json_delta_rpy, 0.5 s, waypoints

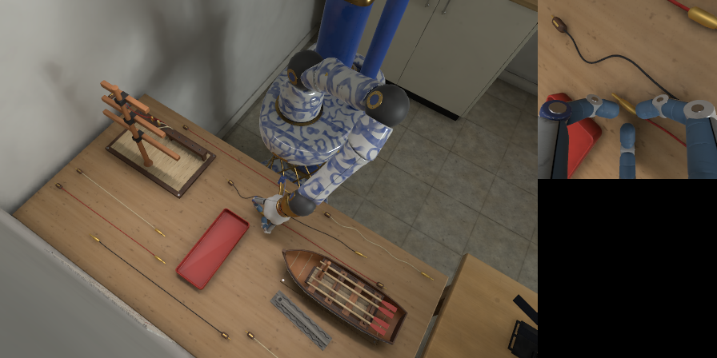R 392 88 15, 1 -44 -90, -2 90 -44, 22, tips 0 -19 133, 16 10 132, -17 10 132. Base. Camera 814 313 1152, -42 -22 -88, -55 83 6

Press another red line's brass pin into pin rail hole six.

{"arm": {"position": {"x": 0.4, "y": -7.2, "z": -16.6}, "rotation": {"roll": 0.1, "pitch": -0.1, "yaw": 0.1}, "thumb": {"thumb_x": 0.0, "thumb_y": 0.0, "thumb_z": 0.1}, "index": {"index_x": 0.2, "index_y": 0.0, "index_z": 0.1}, "middle": {"middle_x": -0.1, "middle_y": 0.1, "middle_z": -0.1}}, "base": {"forward": -0.1, "left": 0.0, "turn_left": 0.0}}
